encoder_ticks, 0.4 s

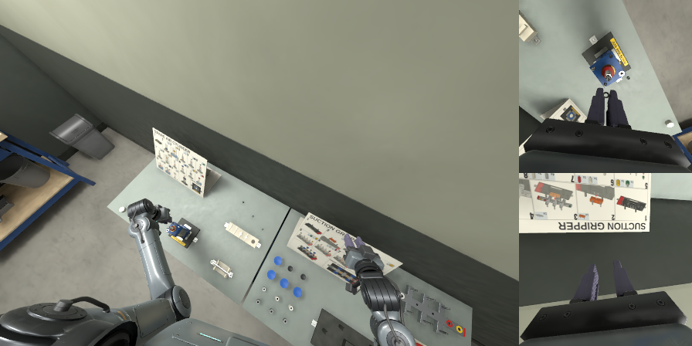R joints -38 12 11 136 -20 -51 26, 363 -300 394, 71 0 -71, 0 100 0, 30. L joints -6 -7 50 97 -9 -88 -11, 261 494 206, 0 -1 -100, -50 87 -1, 11. Torso joints 780. Base. Head 15 64. Camera 220 16 1072, 42 11 -90, 26 -97 0
1610,2184,2177,3597,1817,1468,2346,30,1978,1965,2619,3149,1943,1051,1919,11,780,0,0,2048,2219,2776

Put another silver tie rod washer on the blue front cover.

1611,2183,2177,3596,1818,1468,2345,30,1973,1977,2606,3099,1950,1100,1927,8,780,0,0,2048,2220,2776
